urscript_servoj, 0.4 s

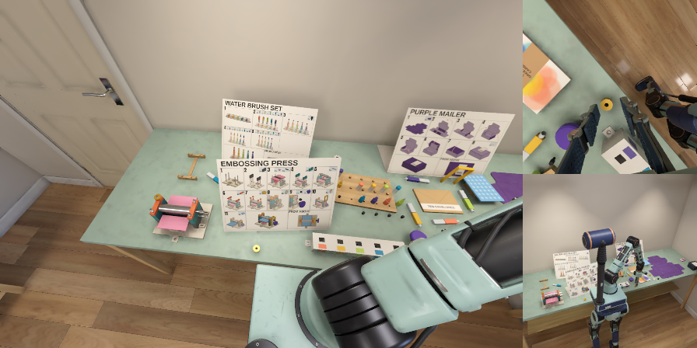R joints 65 43 -5 112 7 25 41, 193 -418 60, 0 0 -100, -90 43 0, 41. Torso joints 428. Base. Head 6 53. Camera -6 143 756, 60 6 -80, 11 -99 0
servoj([1.1281, 0.7503, -0.0828, 1.9594, 0.1277, 0.4331, 0.7116])
rq_move(179)
set_torso([0.428])
set_base([0.000, 0.000, 0.0000])
set_head([0.1059, 0.9263])

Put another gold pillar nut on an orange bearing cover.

servoj([1.1149, 0.8226, -0.0698, 1.9401, 0.1278, 0.3706, 0.7002])
